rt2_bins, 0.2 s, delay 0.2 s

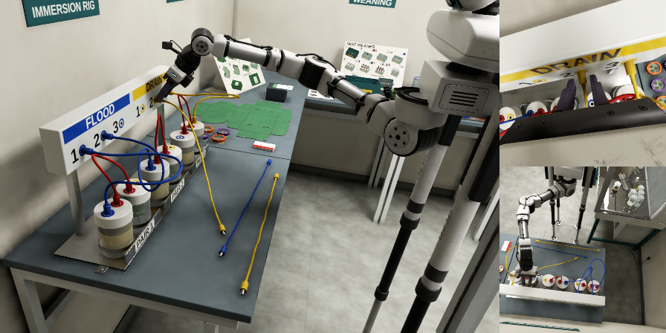R 991 -114 275, 58 2 -81, 2 -100 -1, 28. Camera 484 960 668, 16 -86 -48, -97 -22 8

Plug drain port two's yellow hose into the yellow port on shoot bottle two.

0 97 129 143 158 141 88 191
